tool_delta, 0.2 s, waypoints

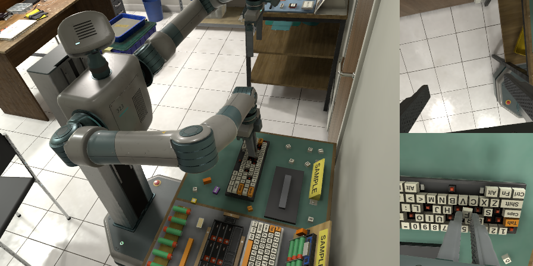R 84 915 796, 9 99 -4, 43 0 91, 14. L 144 704 1206, 0 100 0, -38 0 -93, 128. Base. Camera 972, -9 70 71, 99 13 0

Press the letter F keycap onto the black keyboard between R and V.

R499501504499500491497 L500500500500500500500 B500500500
